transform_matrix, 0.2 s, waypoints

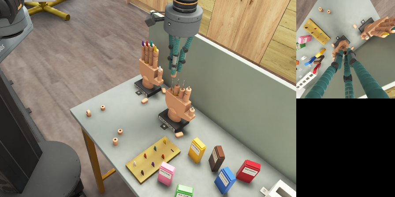R 665 63 238, 0 0 -100, -73 68 0, 16. Base. Camera 625 -529 682, -5 70 -71, 99 11 4
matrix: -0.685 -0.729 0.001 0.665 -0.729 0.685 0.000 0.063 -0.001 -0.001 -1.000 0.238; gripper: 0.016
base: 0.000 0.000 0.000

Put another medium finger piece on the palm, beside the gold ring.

matrix: -0.685 -0.729 0.001 0.665 -0.729 0.685 0.000 0.063 -0.001 -0.001 -1.000 0.233; gripper: 0.011
